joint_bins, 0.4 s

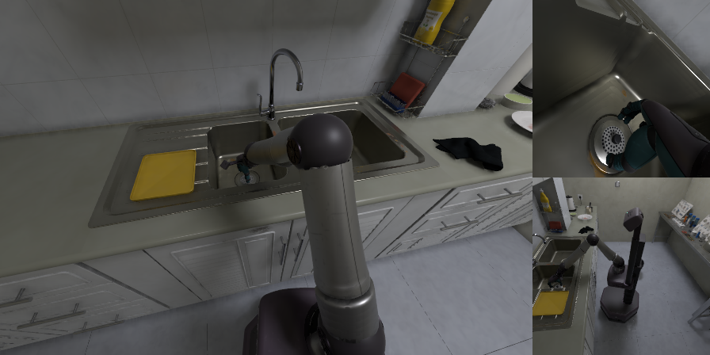R joints -21 40 6 90 -13 13 10, 604 272 700, 0 0 -100, 90 43 0, 63, tips 15 8 124, 24 86 125, 6 86 125, -10 40 66, -22 39 60. Torso joints 451. Base. Head 2 48. Camera 21 158 1334, 67 2 -75, 4 -100 0

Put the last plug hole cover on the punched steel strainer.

137 100 142 120 136 171 118 165 128 128 128 128 128 128 128 128 128 128 128 128 128 128 128 128 128 128 128 128 128
